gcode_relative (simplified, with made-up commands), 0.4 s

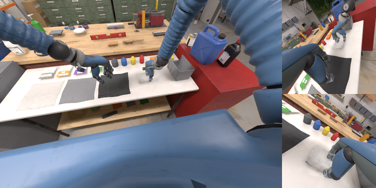R 730 -218 838, 2 0 -100, 100 0 2, 55, tips 27 34 198, 37 115 200, 7 115 200, -22 116 194. L 638 148 970, 0 0 -100, -70 71 0, 43, tips 27 -41 198, 37 -109 200, 7 -109 200, -22 -110 194. Camera 94 -14 1473, 57 -11 -81, -19 -98 0

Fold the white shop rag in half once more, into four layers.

T1 G91 G1 X-0.5 Y0.1 Z-1.1 A0.0 B0.0 C0.0 S55.6
T2 G91 G1 X-0.1 Y0.2 Z0.0 A0.0 B0.0 C0.0 S42.4
